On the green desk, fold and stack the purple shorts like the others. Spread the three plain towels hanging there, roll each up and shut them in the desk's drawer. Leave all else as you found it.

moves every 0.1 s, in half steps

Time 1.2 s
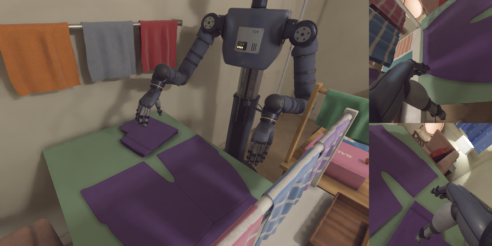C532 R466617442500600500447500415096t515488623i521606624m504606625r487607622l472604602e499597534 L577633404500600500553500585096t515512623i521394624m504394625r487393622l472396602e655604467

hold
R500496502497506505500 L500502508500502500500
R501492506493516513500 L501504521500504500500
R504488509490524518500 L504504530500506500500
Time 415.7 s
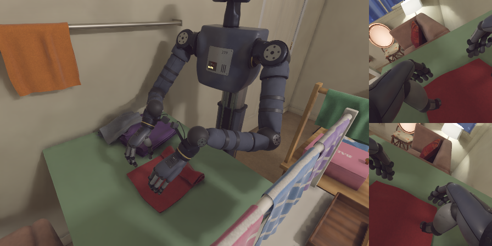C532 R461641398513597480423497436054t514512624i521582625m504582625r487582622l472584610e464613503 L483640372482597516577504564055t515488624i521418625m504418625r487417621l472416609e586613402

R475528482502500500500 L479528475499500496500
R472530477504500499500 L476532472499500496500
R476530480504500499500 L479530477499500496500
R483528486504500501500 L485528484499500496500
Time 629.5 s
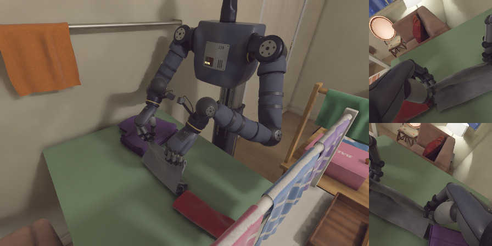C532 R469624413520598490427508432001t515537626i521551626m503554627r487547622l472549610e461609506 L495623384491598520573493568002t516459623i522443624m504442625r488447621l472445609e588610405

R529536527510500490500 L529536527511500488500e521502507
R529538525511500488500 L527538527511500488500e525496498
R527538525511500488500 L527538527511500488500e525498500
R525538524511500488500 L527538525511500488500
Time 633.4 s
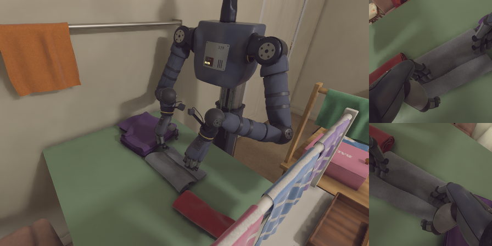C532 R488642430539592507431534436047t515516624i521578625m504578625r487579622l472581609e471616518 L514642403510592538569466564047t515484624i521422625m504422625r488421621l472419609e602613412

R474502463482502516500 L466504470485500521500
R475504464480502516500t500496500i500503500m500503500r500503500l500503500 L467504472485502521500t501503500i500497500m500497500r500497500l500497500
R478506470479502518500 L471506475485502521500
R481508477482502516500t501497500i500503500m500503500r500504500l500503500 L474508478485500519500t500503500i500496500m500497500r500496500l500497500
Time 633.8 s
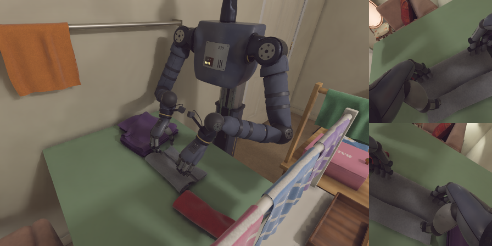C532 R482643422526596493427515433054t514512624i521581625m504582625r487582622l472584609e470616518 L506643396495596527574485566054t515487624i521419625m504419625r488418621l472416609e603613413

R478512479t501496500i500504500m500504500r500505500l500504500 L476510480t500505500i500495500m500496500r500495500l501496500
R476514478498502500500r500503500 L476514480500500502500t500503500i500497500r500497500
R476518478503502495500t500494500i500506500m500506500r500505500l501502500 L476518478503500497500t500506500i500495500m500494500r500495500l500495499
R480522481503500495500t500497500i500503500m500503500r500502500l500502500 L480522481505500495500t500503500i500497500m500497500r500497500l500498500
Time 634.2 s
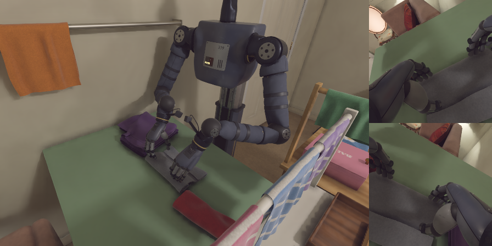C532 R477646417524596490426512434063t515508624i521586625m504586625r487586622l472588609e470615517 L500646391492597525574489566063t515492624i521414625m504414625r488414621l473411609e600613412

R485520486503500497500t500493500i500506500m500507500r500507500l500506498 L485522486505500497500t500507500i500493500m500493500r500493500l500494498
R490520491503500497500t500497500i500502500m500503500r500503500l500503499 L490520491503498497500t500503500i500497500m500497500r500497500l500498499
R495520497t500497500i500503500m500503500r500503500l500503499e493496496 L495518495t500503500i500497500m500497500r500497500l500498499
R496518499i500501500m501500500e496498501 L498518498i499500500m500500499r500501500l500499500
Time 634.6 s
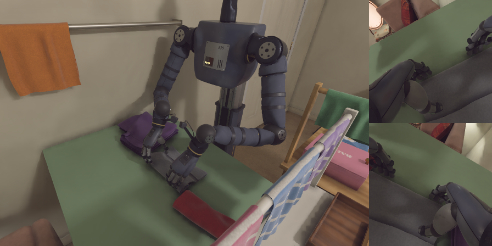C532 R475651415527596492426515434073t515503624i521591625m504591625r487592622l472593608e469615515 L498651389495596528573485566073t515497624i521409625m504409625r487408621l473410609e596614412

R498518500500500500500 L500518500m500500499r500501500
R500518500t500501500i500499500m500499500r500499500l500499500 L500518500t500498500m500501500
R500518500 L500518500t500499500i500501500
R500516500 L500516500
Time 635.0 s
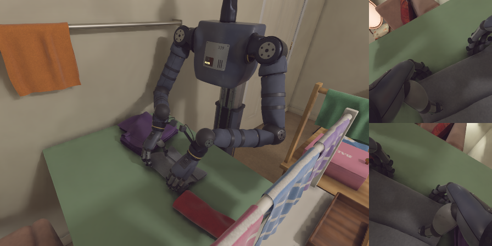C532 R474655415527596492426515434073t515503624i521591625m504591625r487591622l472592608e469615515 L498655389495596528573485566073t515497624i520409625m504409625r487409621l473407608e596614413

R500510500 L500510500
hold
hold
L500500500
Rt500503500i500497500m500497500r500497500l500498501 Lt500497500i501503500m500503500r500503500l500503501
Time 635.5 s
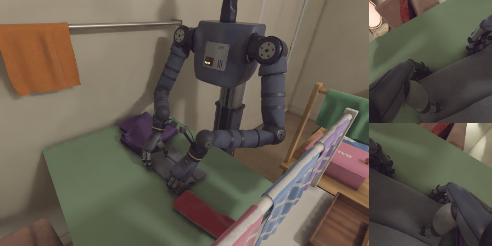C532 R474656415527596491426514434072t515503624i521590625m504591625r487591622l472592608e470615516 L498656389495596528573485566072t515497624i521410625m504410625r487409621l473407608e596614413

R502502502t500508501i500496501m500498500r500494500l500495501 Lt500493500m500502500r500506500l500506501
R503502503502500498500t500515500i500492500m500496499l500494501 L502500502502500498500t501486500i500506500m500504500
R503500503503500497500t501519499i499490500m500495500r500495500 L503500503t501481499i499509500m500506500r500505500l500504500
R503500503t501516498i499491499m500494499r500495500l500497500 L503500503500500498500t501483499i499510500m500507500r500505500l500504500
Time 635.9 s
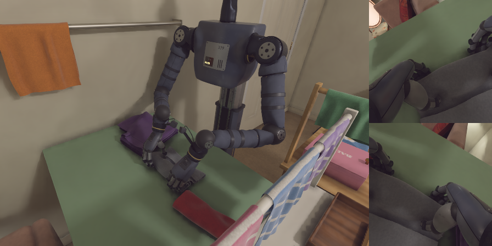C532 R475656415528596493427516434049t516519624i521581625m504585625r487585622l472586609e470615515 L498656389495596529573484566049t516481624i521418625m504416625r488416621l473414609e596614413

R502500502500500498500t501514498i500490499m500492500r500492500l500494500 L503500503500500498500t500486498i500510499m500508499r500507500l500507500
R502500502502500498500t500510498i500491499m500492499r500491500l500491500 L503498503502500498500t500490498i500509499m500508499r500509500l500509500
R502500502502500498500t499505500m500493500r500491500l500492500 L503500503502500498500t500496499m500507499r500509500l500509500
R503500503t499502500i500496500m500495500r500493500l500493500 L502500500t499500500m500505500r500508500l500507500
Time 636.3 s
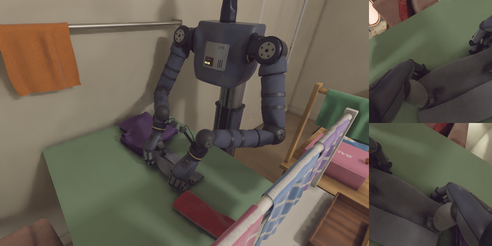C532 R476656416529596494427518434031t516528623i521572625m504576624r487574622l472576609e470615515 L499656390496595530573482566030t516471623i521427625m504425624r488426622l473425609e596614413

R503498503498500502500t499500500m500496500r500494500l500495500 L503500503498500502500t499502501r500506500l500505500
R505498503495500505500t500502500i500497500m500497500r500495500l500496500 L505496503495500505500t499500500i500502500m500503500
R505496505492500508500t500501500l500497500 L505496505492500506500t500493499i500505500m500504500r500503500l500502500
R505494505492500508500m500498500r500497500l500497500 L505494505492500508500t501489497i500507499m500505499l500502500
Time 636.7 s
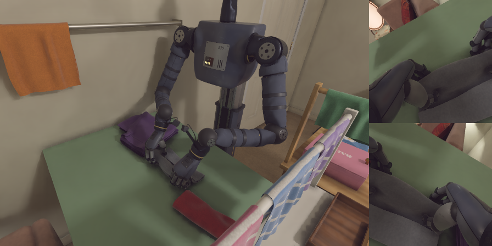C532 R476656417525596490426512434029t516527623i521570625m504573624r487569622l472571609e471616518 L500655390493596526574488567025t516470623i521430625m504429624r488431622l473429609e599615414

R503494503494500507500t500503500i500497500m500498500 L505494505494500509500t501489498i500507499m500505500r500503500l500502500
R503492503494500507500r500498500 L503494503494500507500t500491498i500506499m500504500r500503500l500503500
R503492503494500507500t500504499i500497500m500498500r500498500l500499500 L503494503495500505500t500492498i500506499m500504500r500503500l500503500
R505492503495500505500t500505499i500496499m500498500r500497500l500498500 L503492503495500505500t500492498i500506499m500504499r500503500l500504500
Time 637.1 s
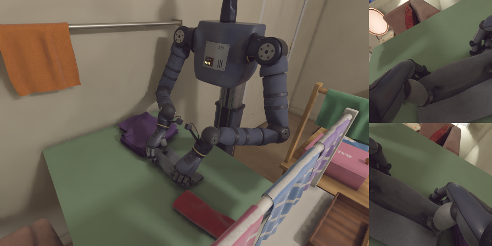C532 R477654417520597485426505433027t516528624i521569625m504571625r487567622l472569609e472616520 L500654391488597521574495567015t516464622i521434624m504433624r488434622l473432609e602615416

R505492505495500503500m500498500 L505492503497500505500i500506499m500504499r500503500
R503492505497500503500m500498500l500498500 L505490503497500505500t500492498i500506499r500503500l500503500
R503490503497500505500i500497500 L503490503495500503500i500507499m500504500
R503490503497500505500 L503490503495500503500t500492498r500502500l500502500
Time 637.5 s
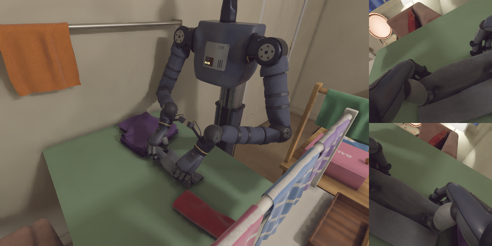C532 R478652418517597483426501433025t516528624i521568625m504569625r487566622l472567609e472617522 L501652392485597518574499567013t516463622i521436625m504435625r488437622l473436609e605615418

R502494502r500498500 Lt500491497i500507498m500504499r500502500
Rt499505499i500496499m500498500l500499500 Lt500490497i499508498m500504499r500503500l500502500
Lm500505499
hold
Rr500498499 Lt500490497i500509498r500502500l500501500
R500496502t500506499 L500496500l500502500
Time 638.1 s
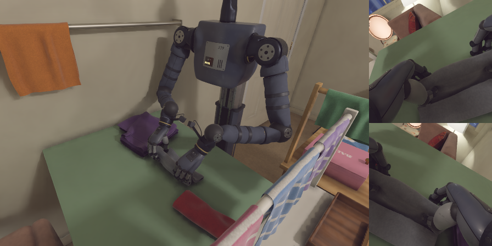C532 R478652418516597482426500433024t516528624i521567625m504568625r487565622l472566609e472617522 L501652392484597518574500567011t516463623i521436625m504437625r488440622l472438609e605615418

R503482503498500502500l501499500 L503482503500500502500t500489496m501505498
R505468505 L507468506t500488496i500509497r500502499
R506460508498500502500i500496500m500498500e492496498 L507460506498500502500
R506456508e491496496 L507454506498500502500
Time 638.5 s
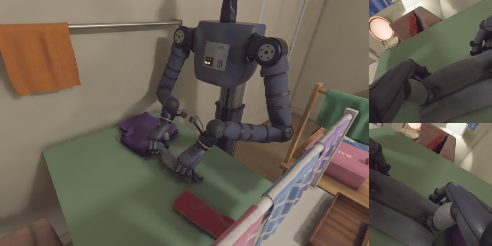C532 R479646419515597481426498433024t516529624i521568625m504568625r487564622l473565609e472617522 L502646393483597517574502567010t517463623i521437625m504437625r487441622l472440609e607614417

R505452505500500502500r500498500l500499500e494496492 L505452505497500503500
R503450503497500503500t499506499i500495499e494498490 L503450505
R505448503495500505500t499507499m500498500r500497500l500499500e496498491 L505446505497500505500
R505444505494500509500l500499500e496498491 L505444505494500509500
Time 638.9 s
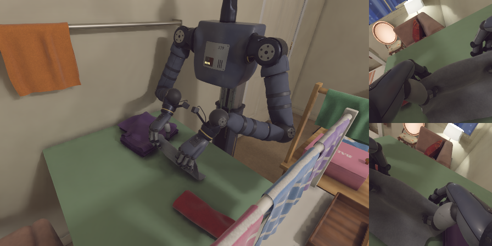C532 R480635420513597478426495433023t516529624i521567626m504567625r487563622l473564609e470616521 L503634394480597515574505567010t517462623i521437625m504437625r487441622l472440609e607613416

R505440505491500510500i500495499m500497499l500499500e494496488 L505442505492500508500
R505438503492500508500t500508498l500498500 L505438503492500508500
R505434503492500508500i499494499r501497499 L503434503492502508500
R503436503494500509500 L503436503492502508500
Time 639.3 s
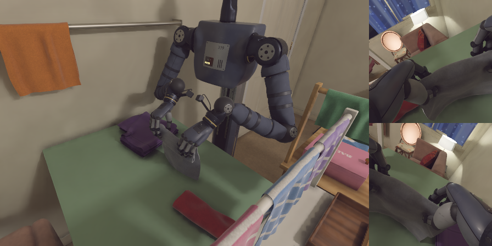C532 R481620420506596472426485434022t516530624i521566626m504567625r487562622l473562609e470615517 L504620394473596509574514566010t517462623i521437625m504437625r487441622l472440609e608612414

R502462500497500505500 L502460502495500505500
R500488500
hold
Rm500497499 L500500500
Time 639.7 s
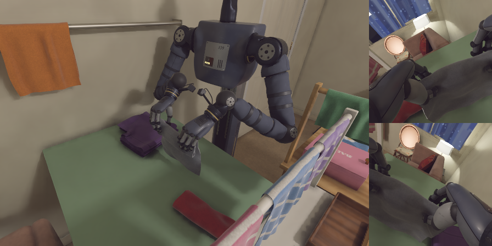C532 R481615420503596471427483434021t516530624i521566626m504566625r488562622l473562609e469615515 L504615395471596507573517566010t517462623i521437625m504437625r487441622l472440609e607612413

hold
hold
hold
hold
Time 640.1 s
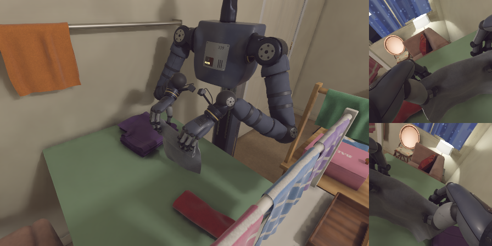C532 R481615420503596471427483434021t516530624i521566626m504566625r488562622l473562609e469615515 L504615395471596507573517566010t517462623i521437625m504437625r487441622l472440609e607612413

hold
hold
hold
hold
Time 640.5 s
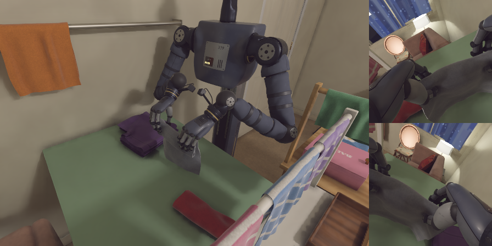C532 R481615420503596471427483434021t516530624i521566626m504566625r488562622l473562609e469615515 L504615395471596507573517566010t517462623i521437625m504437625r487441622l472440609e607612413

hold
hold
hold
hold
